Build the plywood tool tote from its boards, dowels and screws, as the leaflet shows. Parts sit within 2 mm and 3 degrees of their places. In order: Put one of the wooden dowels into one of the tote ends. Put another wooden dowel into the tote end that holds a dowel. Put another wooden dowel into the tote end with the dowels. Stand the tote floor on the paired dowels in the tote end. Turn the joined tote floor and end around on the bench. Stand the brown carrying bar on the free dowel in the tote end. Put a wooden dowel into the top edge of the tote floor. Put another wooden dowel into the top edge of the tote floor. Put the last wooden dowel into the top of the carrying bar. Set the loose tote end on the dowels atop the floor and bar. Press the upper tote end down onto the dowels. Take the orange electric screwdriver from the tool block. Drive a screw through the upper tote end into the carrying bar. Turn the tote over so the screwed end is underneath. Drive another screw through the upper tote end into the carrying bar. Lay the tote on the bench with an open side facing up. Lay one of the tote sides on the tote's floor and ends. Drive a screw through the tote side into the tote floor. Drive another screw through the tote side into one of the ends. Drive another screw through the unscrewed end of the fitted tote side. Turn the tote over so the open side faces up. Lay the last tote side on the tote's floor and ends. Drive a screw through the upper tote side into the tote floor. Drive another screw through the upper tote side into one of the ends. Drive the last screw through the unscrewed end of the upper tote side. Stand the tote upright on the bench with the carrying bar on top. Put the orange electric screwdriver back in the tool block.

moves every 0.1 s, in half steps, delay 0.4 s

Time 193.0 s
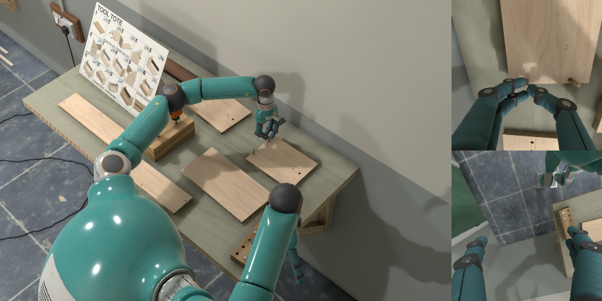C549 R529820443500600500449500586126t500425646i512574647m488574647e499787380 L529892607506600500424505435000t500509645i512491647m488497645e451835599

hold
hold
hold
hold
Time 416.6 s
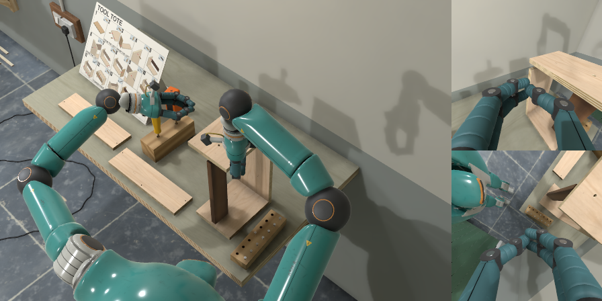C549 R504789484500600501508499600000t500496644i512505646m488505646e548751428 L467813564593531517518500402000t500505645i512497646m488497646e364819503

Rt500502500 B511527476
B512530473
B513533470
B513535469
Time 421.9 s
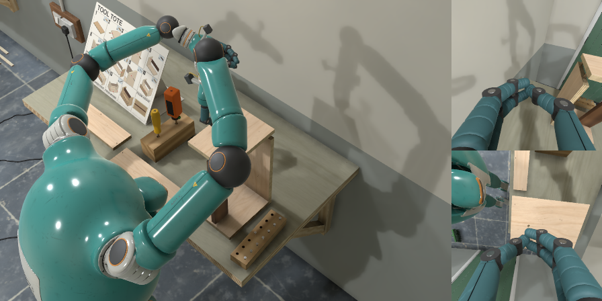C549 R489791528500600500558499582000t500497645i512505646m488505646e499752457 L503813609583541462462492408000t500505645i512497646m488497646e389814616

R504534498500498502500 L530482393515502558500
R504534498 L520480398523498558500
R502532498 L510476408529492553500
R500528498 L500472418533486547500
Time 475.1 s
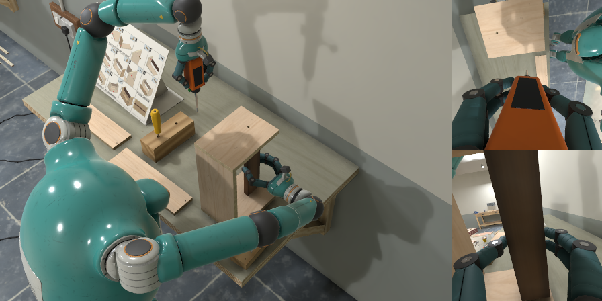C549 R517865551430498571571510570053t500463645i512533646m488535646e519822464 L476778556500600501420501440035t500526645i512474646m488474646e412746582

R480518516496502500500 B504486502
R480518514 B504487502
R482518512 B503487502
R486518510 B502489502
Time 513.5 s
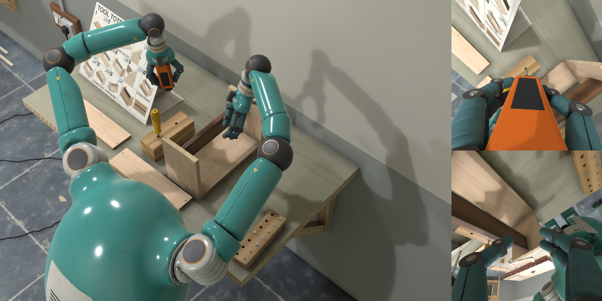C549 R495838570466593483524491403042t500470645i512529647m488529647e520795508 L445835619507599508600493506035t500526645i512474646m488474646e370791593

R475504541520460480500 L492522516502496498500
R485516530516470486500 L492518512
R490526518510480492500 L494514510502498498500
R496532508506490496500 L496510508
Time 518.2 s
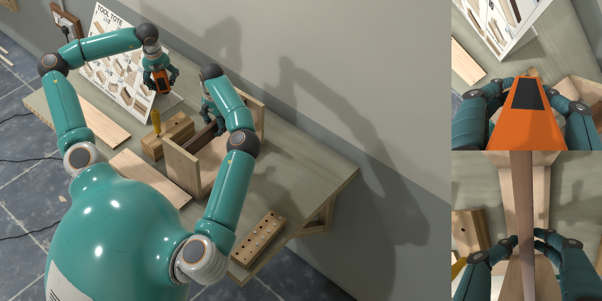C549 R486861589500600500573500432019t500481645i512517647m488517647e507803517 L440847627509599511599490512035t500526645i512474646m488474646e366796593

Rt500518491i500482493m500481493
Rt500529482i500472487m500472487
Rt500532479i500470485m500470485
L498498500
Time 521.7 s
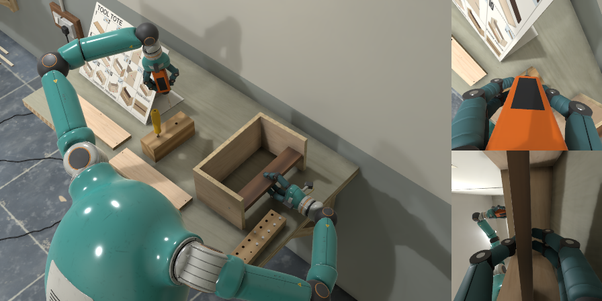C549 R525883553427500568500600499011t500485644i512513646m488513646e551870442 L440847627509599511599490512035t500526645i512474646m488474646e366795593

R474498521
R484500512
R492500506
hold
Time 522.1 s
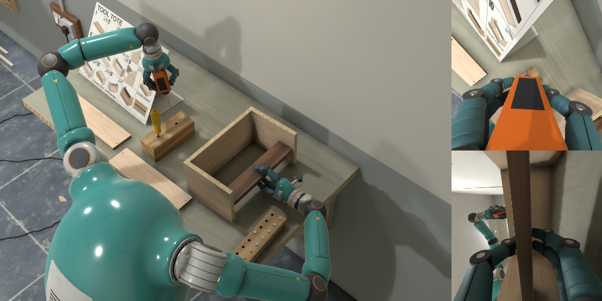C549 R518884559427501568500600499011t500485644i512513646m488513646e550871447 L440847628509599511599490512035t500526645i512474646m488474646e366795593

hold
hold
hold
hold
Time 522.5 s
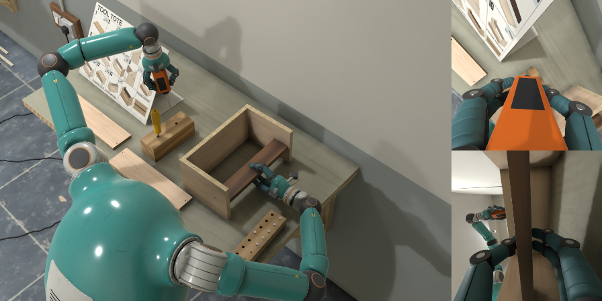C549 R516884561427501568500600499011t500485644i512513646m488513646e549872449 L440847627509599511599490512035t500526645i512474646m488474646e366795593

R500500500
R500502500
R498502500
R498502500
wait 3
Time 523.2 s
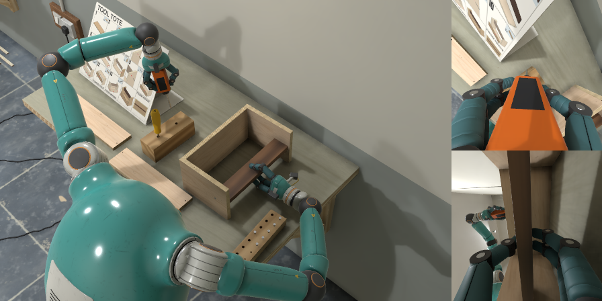C549 R516885561427500568500600500011t500485644i512513646m488513646e549872449 L440847627509599511599490512035t500526645i512474646m488474646e366795593

hold
R498500498
hold
R500502500
R500504500
R500506500
hold
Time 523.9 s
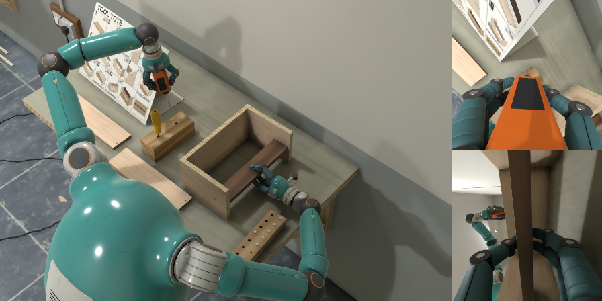C549 R515885561427500568500600500011t500485644i512513646m488513646e549872449 L440847628509599511599490512035t500526645i512474646m488474646e366795593

hold
R500506498
hold
hold
R500498500500500500500
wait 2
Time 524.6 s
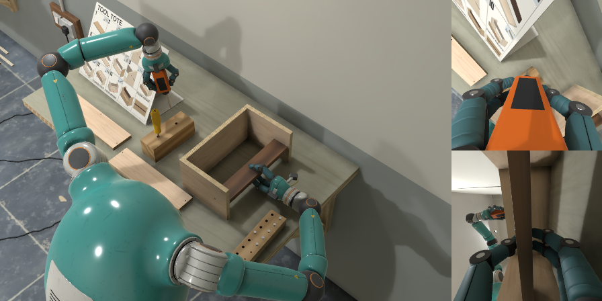C549 R515885561427500568500600500011t500485644i512513646m488513646e549873449 L440847627509599511599490512035t500526645i512474646m488474646e366795593

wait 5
R500500500t500524487i500481492m500480492
R500504498t500508497i500494498m500494498
R500508498t500499500i500501500m500501500
R500508498t500498500i500502500m500502500
Rt500498499i500504500m500504500
Rt500498499i500506500m500506500
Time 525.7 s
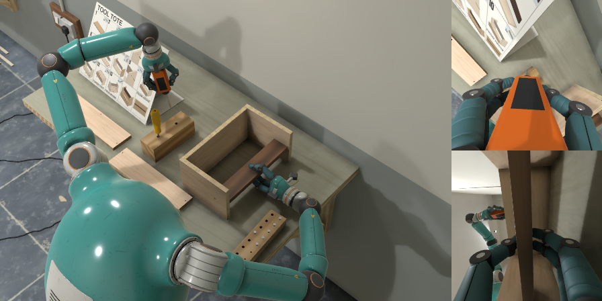C549 R515885561427500568500600500012t500484644i512513646m488513646e549873449 L440847627509599511599490512035t500526645i512474646m488474646e366795593

Rt500488500i500514500m500515500
Rt500477500i500521500m500522500
Rt500470500i500526500m500526500
Rt500472500i500528500m500528500
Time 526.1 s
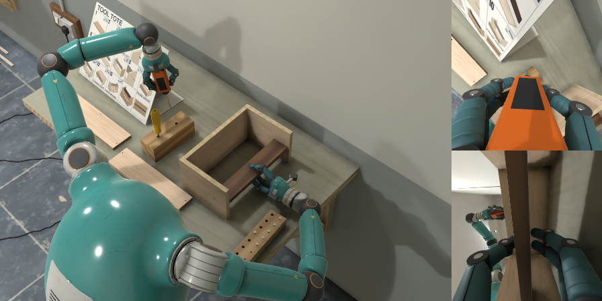C549 R515886561427500568500600500020t500479645i512516646m488516646e548873449 L440847627509599511599490512035t500526645i512474646m488474646e366795593

Rt500482500i500523500m500523500
hold
Ri500508499
Rm500505499
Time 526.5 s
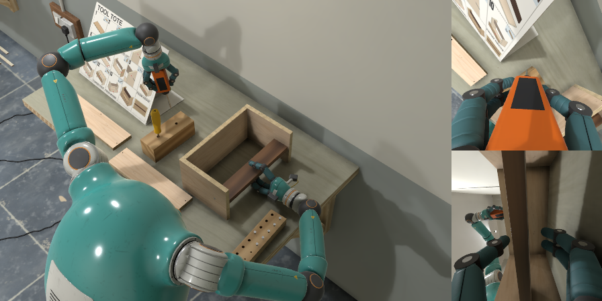C549 R515886561427500568500600500069t500453645i512539647m488540647e548873449 L440847627509599511599490512035t500526645i512474646m488474646e366795593

Ri500506499m500505499
Rm500506499
Ri500506499
Ri500506499
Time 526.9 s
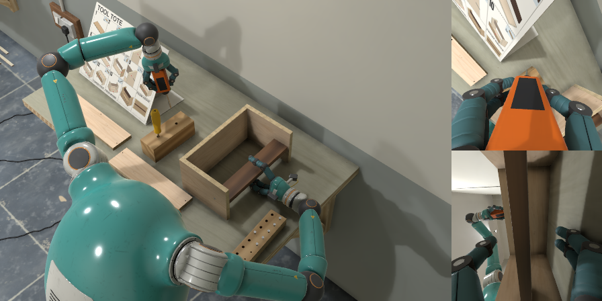C549 R515886561427500568500600500098t500441645i512555647m488555647e548873449 L440847627509599511599490512035t500526645i512474646m488474646e366795593

Rm500506498
Ri500506499
R504506498
R508506494
R516506488
R527506475
R535506467498500498500i500505498m500506498
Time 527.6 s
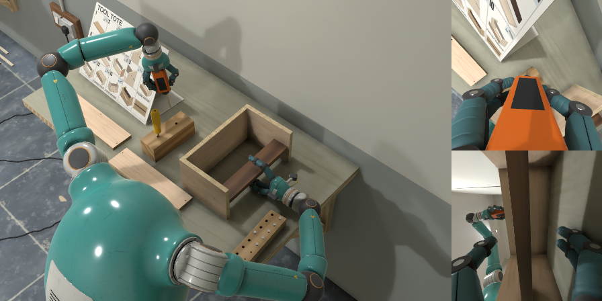C549 R515885561427499568500600501100t500441645i512558647m488557647e548873449 L440847627509599511599490512035t500526645i512474646m488474646e366795593

R539500459498498494500
R533490459498496490500
R513468462498490478500m500506499
R485442470497482466500i500499500m500502500
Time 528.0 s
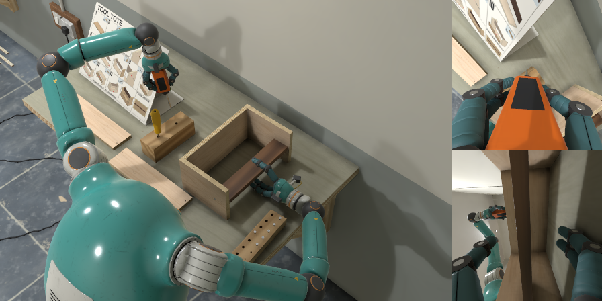C549 R520885557426500568500600500100t500441645i512558647m488558647e549872446 L440847627509599511599490512035t500526645i512474646m488474646e366795593

R462420477497474454500i500497501m500497501
R444410483497470448500i500496501m500495501
R436406485497468446500m500496501
R432410487497468444500e521384548
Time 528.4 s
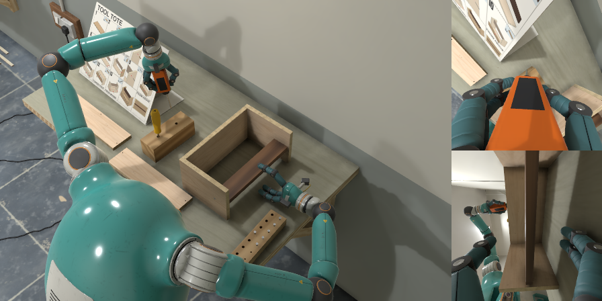C549 R522879549423513562515599499105t500440645i512562645m488563645e555862440 L440847627509599511599490512035t500526645i512474646m488474646e366795593

R422424498499468448500e509398566
R408438508499464452500
R392456520499462458500
R383466528501460462500
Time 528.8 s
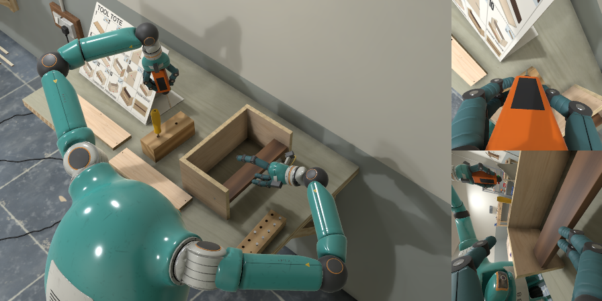C549 R509860546422545543552585504102t500440645i512559646m488559646e561839447 L440847627509599511599490512035t500526645i512474646m488474646e366795593

R377474533501458462500
R379478531501460464500
R377482531501460464500e409432628
R381494530503462464500
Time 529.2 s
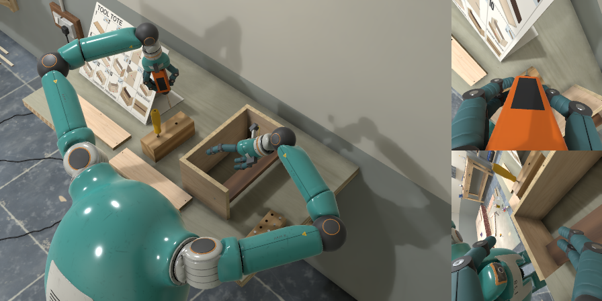C549 R487850550432569522573565522102t500440645i512559646m488559646e557824470 L440847627509599511599490512035t500526645i512474646m488474646e366795593

R389518528503464462500
R400544524503468460500
R410570522505472458500
R418588518507474460500
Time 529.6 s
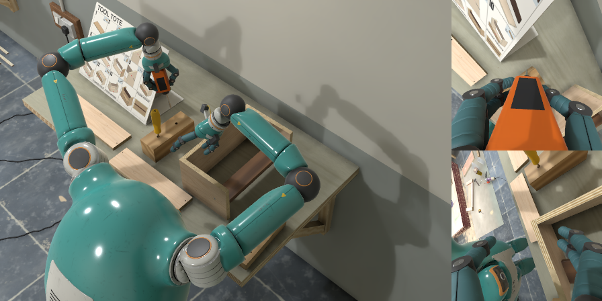C549 R462847557449586505578543545102t500440645i512559646m488559646e538810498 L440847627509599511599490512035t500526645i512474646m488474646e366795593

R422598516507476462500
R432596515505480464500
R448590511503484472500
R464582507504488482500
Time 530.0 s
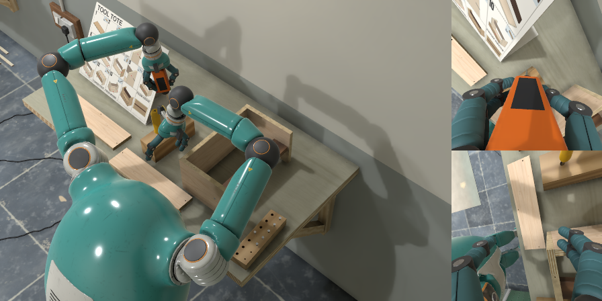C549 R443861562477597498575519563102t500440645i512559646m488559646e513806515 L440847627509599511599490512035t500526645i512474646m488474646e366795593

R482568504504494492500
R494552500
R500534500
R500520500
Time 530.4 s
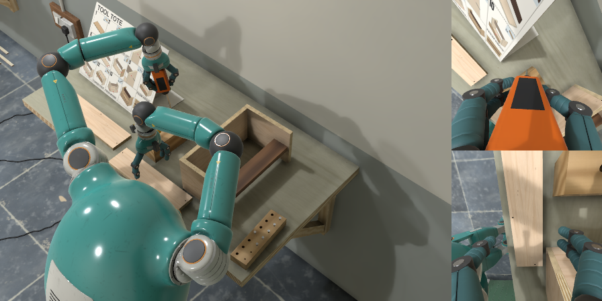C549 R432880565499600499568501573102t500440645i512559646m488559646e492811523 L440847627509599511599490512035t500526645i512474646m488474646e366795593

hold
hold
R500500498
hold
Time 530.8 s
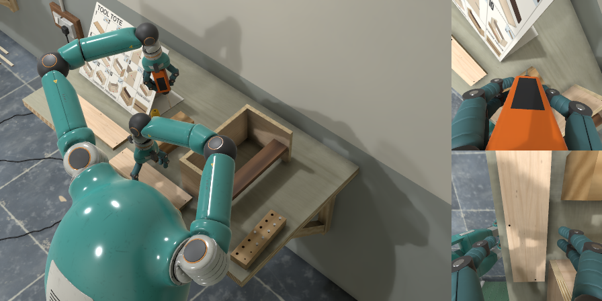C549 R431889565500600500568500573102t500440645i512559646m488559646e491816523 L440847627509599511599490512035t500526645i512474646m488474646e366795593

hold
hold
R498500502
R494502506
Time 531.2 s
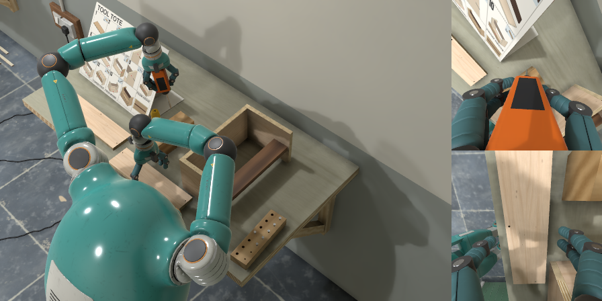C549 R431889565500600500568500573102t500440645i512559646m488559646e491816523 L440847627509599511599490512035t500526645i512474646m488474646e366795593

R492506508500502500500
R490512508
R492520508
R492526506
R496528502
R498526500
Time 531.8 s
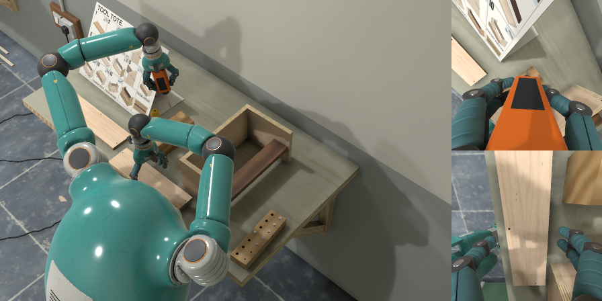C549 R430890566500600500569500573102t500440645i512559646m488559646e489817524 L440847627509599511599490512035t500526645i512474646m488474646e366795593

R500518500
R500510500
R502506500
hold
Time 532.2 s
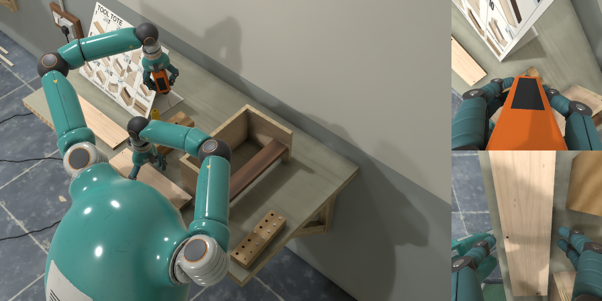C549 R429895567500600500569500573102t500440645i512559646m488559646e487821524 L440847627509599511599490512035t500526645i512474646m488474646e366795593

R500500500
hold
Rt500503500i500495500m500495500
Rt500511500i500487500m500487500
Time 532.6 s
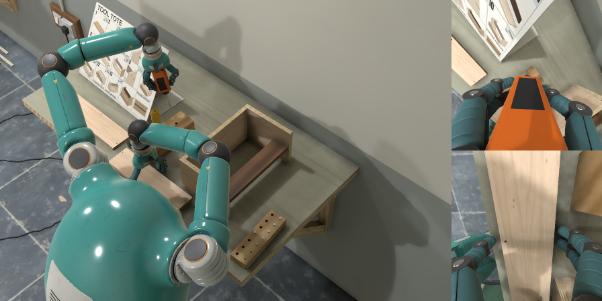C549 R429898567500600500569500573102t500440645i512559646m488559646e487822524 L440847627509599511599490512035t500526645i512474646m488474646e366795593

Ri500487500m500487500
Rt500509500i500488500m500488500
Rt500503500i500500501m500501500
Rt500502501i500494500m500495500
Rt500512501i500488500m500488500
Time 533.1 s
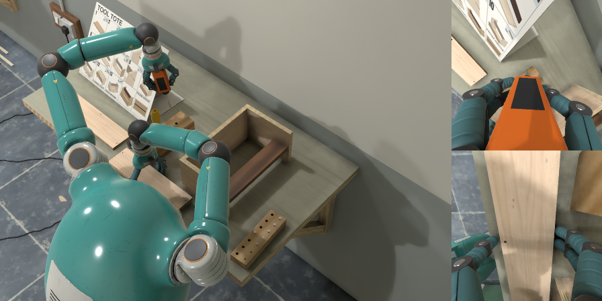C549 R429898567500600500569500573084t500448645i512549646m488549646e487822524 L440847627509599511599490512035t500526645i512474646m488474646e366795593

Rt500519500i500481499m500481499
R500498500t500520499i500483499m500483499
R500494500t500525498i500480498m500480498
R500484500t500525497
R500468500
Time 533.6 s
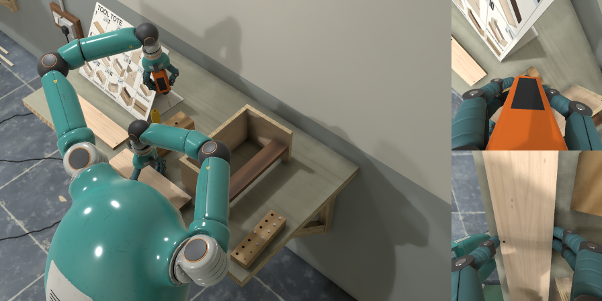C549 R429898567500600500569500573080t500449646i512546647m488546647e487822524 L440847627509599511599490512035t500526645i512474646m488474646e366795593

R500454498500502500500i500480498m500480498e500466498
R498436498500506500500
R498420496500510500500
R498408494500518500500
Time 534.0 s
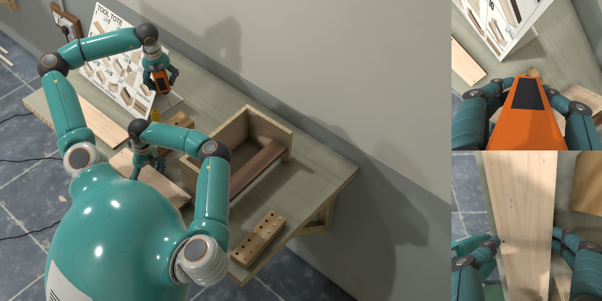C549 R429894567500600500569500573079t500449646i512545647m488545647e487820524 L440847628509599511599490512035t500526645i512474646m488474646e366795593

R496400492500526498500
R494392492500532498500
R492390490498534500500
R494392490498534500500
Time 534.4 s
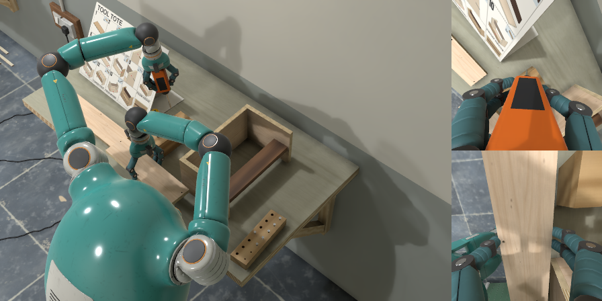C549 R428878567500600500574500567079t500449646i512545647m488545647e487810523 L440847628509599511599490512035t500526645i512474646m488474646e366795593

R496392492500534500500
R506396496500536500500
R520404500500542500500
R544418507500550498500
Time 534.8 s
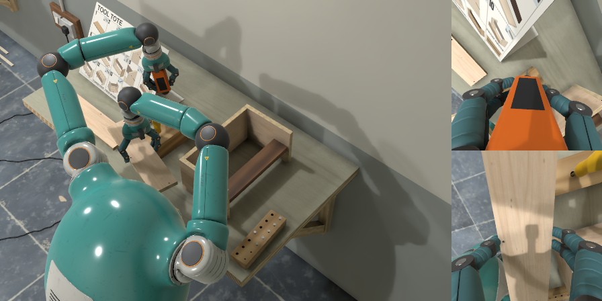C549 R427855565500600500588500547079t500449646i512545647m488545647e485797520 L440847627509599511599490512035t500526645i512474646m488474646e366795593

R564430515500556498500
R580448520500556500500
R589466524500554500500
R593488526500550500500
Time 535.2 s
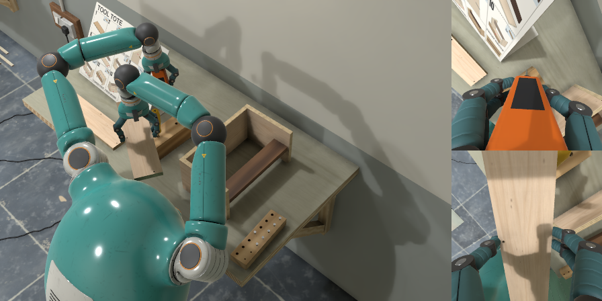C549 R431834565500600500599500517079t500449646i512545647m488545647e485786515 L440847627509599511599490512035t500526645i512474646m488474646e366795593

R595510528500544500500e550502491
R595530530500536500500e550508493
R593540530500532498500e548520497
R595544530500532498500
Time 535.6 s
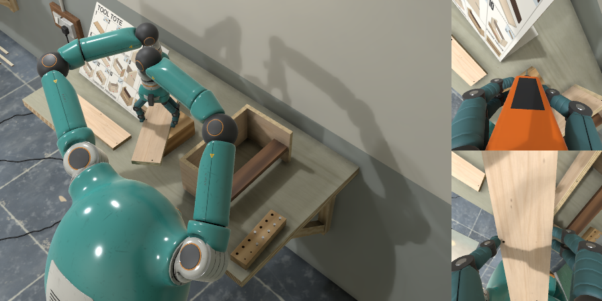C549 R450827569500600500597500476079t500449646i512545647m488545647e494783512 L440847627509599511599490512035t500526645i512474646m488474646e366795593

R593546530502530500500
R591546530502530500500
R585546526500528500500
R570546523500524500500
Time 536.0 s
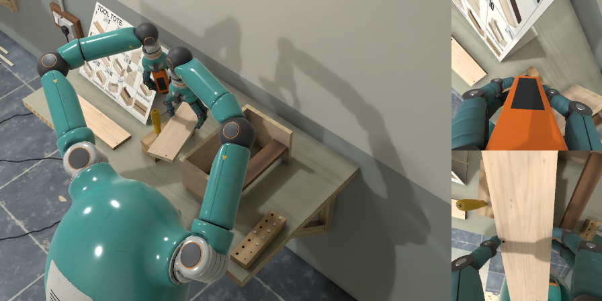C549 R470835576500600499587499452079t500449646i512545647m488545647e505787511 L440847627509599511599490512035t500526645i512474646m488474646e366795593

R550546517500516498500
R528546509500510498500
R510540504
R502526500
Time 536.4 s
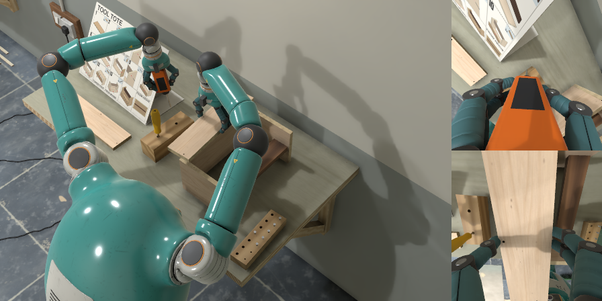C549 R489846581500600499576500435079t500449646i512545647m488545647e513794511 L440847627509599511599490512035t500526645i512474646m488474646e366795593

R500516498
hold
hold
hold
